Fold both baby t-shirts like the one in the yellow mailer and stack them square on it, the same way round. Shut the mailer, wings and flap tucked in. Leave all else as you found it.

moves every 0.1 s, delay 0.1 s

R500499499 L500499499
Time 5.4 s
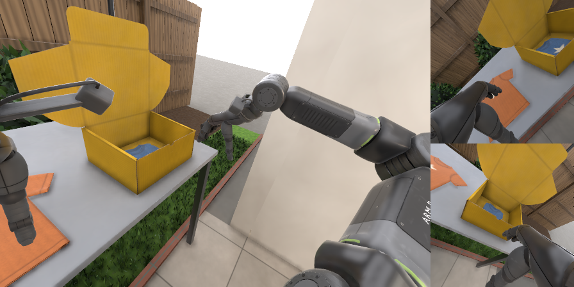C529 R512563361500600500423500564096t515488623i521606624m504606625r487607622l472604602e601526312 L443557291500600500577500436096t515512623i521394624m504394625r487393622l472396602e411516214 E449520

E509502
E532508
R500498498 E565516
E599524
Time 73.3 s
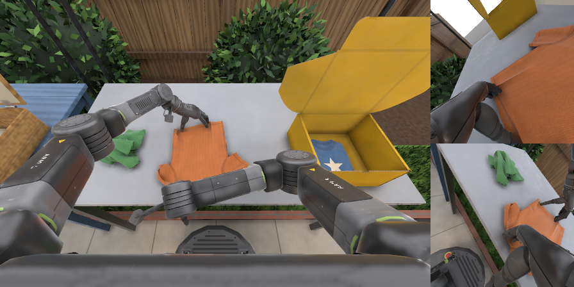C555 R471648290511597477459526587096t515488623i521606624m504606625r487607622l472604602e553601300 L476652380501600500403501477096t515512623i521394624m503393625r487393622l472398603e425579310 E500554

hold
R502499499
hold
hold
hold
Lm500501501
Lm501501501
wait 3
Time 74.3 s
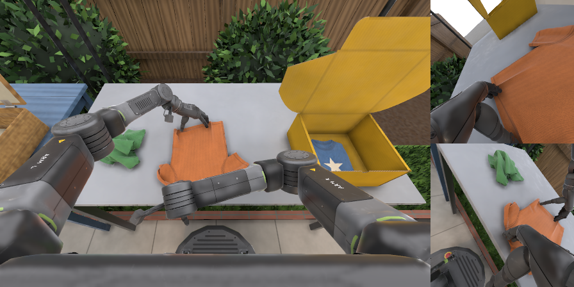C555 R472648290511597477459526587096t515488623i521606624m504606625r487607622l472604602e553601300 L476652380501600500403501477096t515512623i521394624m504394625r487393622l472397603e425579310 E500554

hold
hold
hold
hold
hold
hold
hold
Lm500501500
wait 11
Lm500502501
hold
hold
hold
hold
R501489501501499500500t500504501i500495501m500495500r500495500l500497502
R502480502501497500500t500510501i500490501m500490500r500489500l501492504e500489508
R503476503501497501500t500511501i500488501m500488500r500488500l501491505e502487510
R504478504501497501500t500513500i500488500m500488500r500488500l501491504
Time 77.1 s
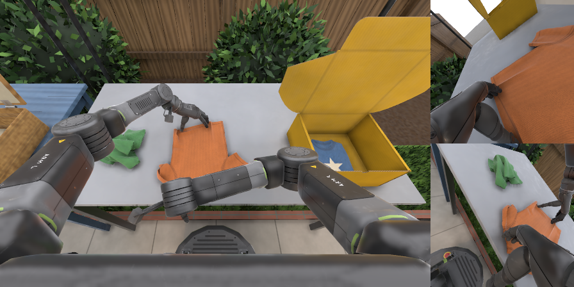C555 R472643290511597478457525587089t515495624i521598625m504599625r488599622l472599605e553599301 L476652380501600500403501477096t515512623i521394624m504394626r487393622l472397603e425579310 E500554

R506482505501496501500t499512500i500489500m500488500r500488500l500492503
R508485507502495501500t499512500i500489500m500488500r500488500l500489502 Lm500501500
R512487509502494501500t500505500i500498500m500499500r500494500l500495501
R516488510502494501500t501515499i500493499m500497499r500495500l500495500
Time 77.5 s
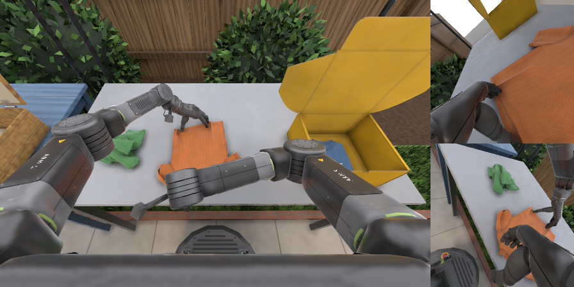C555 R475636293511597481451522584060t515509624i521584626m504584625r488584622l473586610e556595304 L476652380501600500403501477096t515512623i521394624m504394625r487393622l472397603e425579310 E500554

R521488511502493501500t500503500i500497500m500496500l500500499
R526488513502493501500t500508500i500495500m500495500l500498500
R531489516502493502500t501517497i500489499m500491499
R535491517501493502500t500498500i501500500m500499500
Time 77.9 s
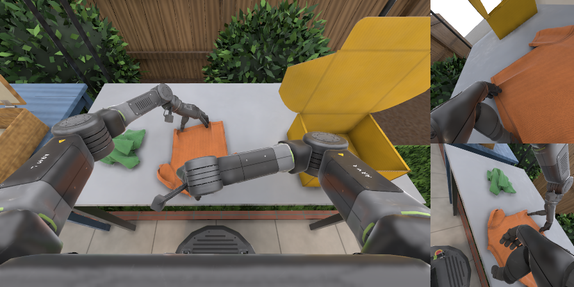C555 R482632298511598484444519580050t515516624i521580625m504581625r488581622l473584609e567591306 L476652380501600500403501477096t515512623i521394624m504394625r487393622l472397603e425579310 E500554

R537492518502493502500i500503500e548482495
R537493518502492501500
R535495517502492501500
R534496517502492502500t500498500
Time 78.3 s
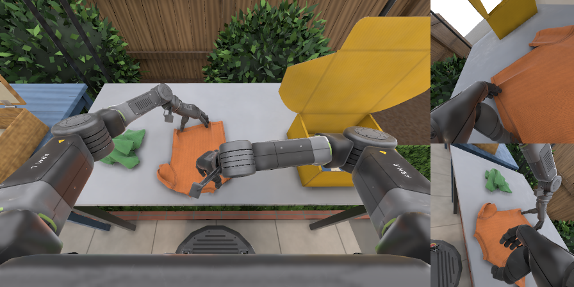C555 R499628307511599489433516573050t515515624i521580625m504580625r488581622l473583610e586584304 L476652380501600500403501477096t515512623i521394624m504394625r487393622l472397603e425579310 E500554

R532498517502493503500
R530499516503493503500
R529500515503493503500
R527500514502493503500
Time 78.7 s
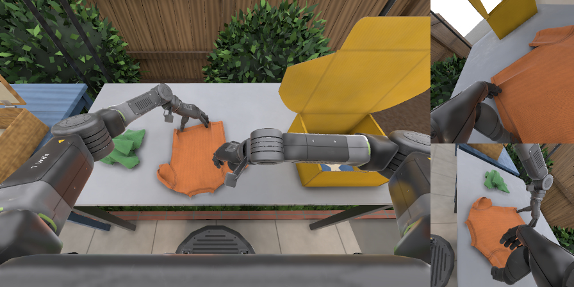C555 R512628314508599493425510566052t515514624i521581625m504580625r488581622l473583610e604578297 L476652380501600500403501477096t515512623i521394624m504394625r487393622l472397603e424579310 E500554

R526501515502494502500
R525502514502494502500
R523502513502494503500
R522503512502495503500e517487485
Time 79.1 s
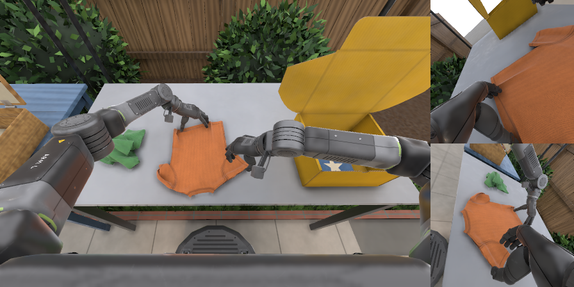C555 R522629321504600497419505558052t515514624i521581625m504580625r488581622l473583610e615573288 L476652380501600500403500477096t515512623i521394624m504394625r487393622l472397603e424579310 E500554

R521503511502495502500e514488487
R521504511502495502500 Lm500500501
R519504510501495502500
R517504509501496502500
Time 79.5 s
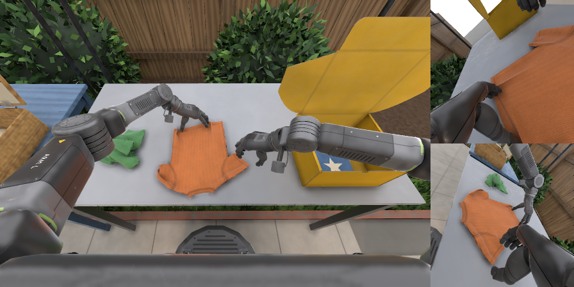C555 R531631326501600500415501552052t515514624i521581625m504580625r488581622l473583610e621569282 L476652380501600500403500477096t515512623i521394624m504394625r487393622l472397603e424579310 E500554

R511502506501498501500
hold
hold
Lm500499500
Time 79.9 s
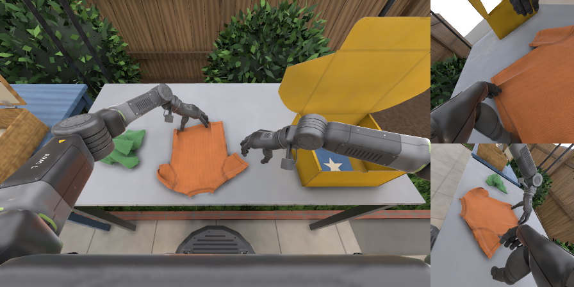C555 R535632328499600501413499550052t515514624i521581625m504580625r488581622l473583610e623568279 L476652380501600500403501477096t515512623i521394624m504394626r487393622l472397603e424579310 E500554

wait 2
R498499499
R497499498
Lm500499499
hold
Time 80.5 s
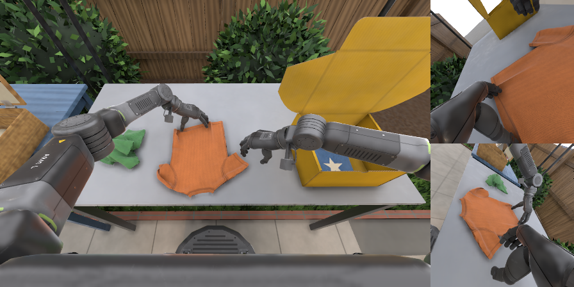C555 R535632328500600501413499550052t515514624i521581625m504580625r488581622l473583610e623568280 L476652380501600500403501477096t515512623i521394624m504394626r487393622l472397603e424579310 E500554

hold
hold
hold
hold
Lm500500501
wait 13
Lm500501500
hold
hold
hold
hold
hold
hold
hold
hold
Lm500500501
hold
hold
hold
hold
hold
R494498507t500501500r500497500l500498500 L499496499500499500500t500491502i500509502m500504500r500504500l500504502
R488497514500501500500t500507500i500497500m500498500 L498491499500498500500t500486502i500515502m500510500r500509500l500508504
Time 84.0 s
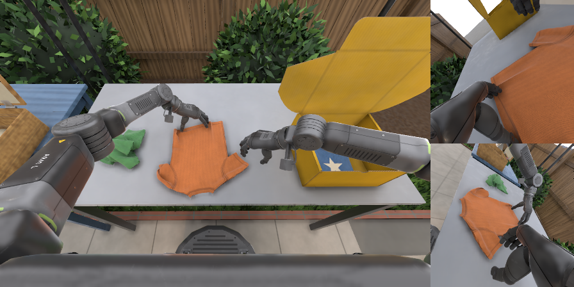C555 R535632328500600500413499550052t515514624i521581625m504580625r488581622l473583610e623568280 L476652380501600500403501477096t515512623i521394624m504394626r487393622l472397603e424579310 E500554

R484497518500502500500t500502500i500498500r500498500l500500499 L497487500500498501500t500484501i500516501m500511499r500511500l500510505
R484497519t500506500i500496500l500499500 L497486500500498500500t500489500i500511500m500511500r500511500l500511503
R485497520500502500500t500498500i500499500m500499500 L496487499500497500500t500491500i500510500m500512500r500511500l500512502
R484497521501502500500 L496487499500497500500t500489500i500511500m500512500r500511500l500507501
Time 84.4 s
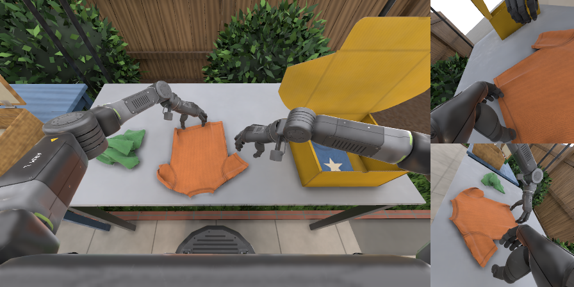C555 R529631335499600500414500551046t515517624i521578625m504578625r488579622l473581609e618569286 L475649380500600500403500475073t515496625i521411626m504405625r487405622l472409608e421577310 E500554

R484497523501502500500 L495488499500497500500t500495500i500504500m500512500r500511500l500505500
R484498525500502500500t500499500 L494490499500497500500t500497500i500504500m500505500r500510500l500503500
R484498527500503500500 L493493499500497500500t500498500i500503500m500505500r500505500l500503500
R483498528501503500500 L492495498500497500500i500503500m500503500r500503500
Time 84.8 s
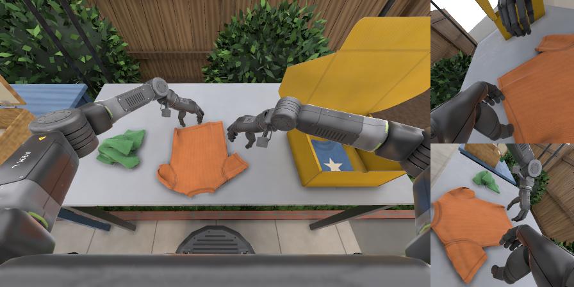C555 R523631345499600500416500554047t515516624i521578625m504578625r488579622l473580610e610571294 L473644380500600500405500470054t515488625i521419626m504419625r487418622l473418609e416575309 E500554

R484499529501502500500e477499519 L491496498500497500500t500497500m500503500e491494498
R485500529 L490496498500497500500t500495499i500503499
R487502529500501500500 L489496497500497500500t501484498i500509499m500505499
R488504529 L488498495500497500500t500499500i500499500m500501500
